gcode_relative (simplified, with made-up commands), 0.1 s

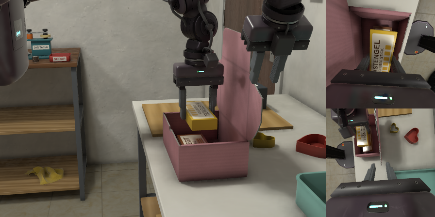R 622 -208 248, 0 42 -91, 100 1 0, 30. L 534 -23 119, 0 0 -100, -100 -1 0, 59. Base. Camera 322 -965 429, 13 95 -30, 99 -14 -1

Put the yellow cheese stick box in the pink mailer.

T2 G91 G1 X-0.7 Y0.7 Z-12.1 A0.0 B0.0 C0.0 S56.4
